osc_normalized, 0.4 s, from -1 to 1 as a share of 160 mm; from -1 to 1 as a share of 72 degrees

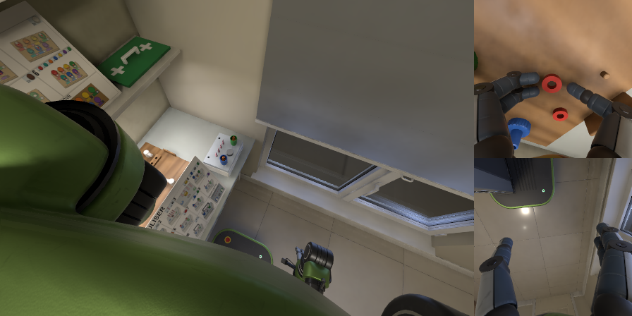R 151 -219 70, 11 0 -99, 99 0 11, 126, tips 0 -75 146, 12 74 147, -12 74 147. L 30 650 11, 0 0 -100, -87 -49 0, 38, tips 0 28 130, 12 -27 131, -12 -26 131. Base. Head 25 62. Camera 88 29 991, 43 20 -88, 42 -91 0

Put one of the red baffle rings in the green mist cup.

[0.000, 0.000, 0.000, 0.000, 0.000, 0.000, -1.00, 0.000, 0.000, 0.000, 0.000, 0.000, 0.000, 0.000, 0.000, 0.000, 0.002, -0.001, -0.002, 0.000, 0.000, 0.000, 0.55, 0.000, -0.048, -0.001, 0.000, 0.044, 0.001, 0.000, 0.032, -0.006, 0.000, 0.000, 0.000, 0.000, 0.000]
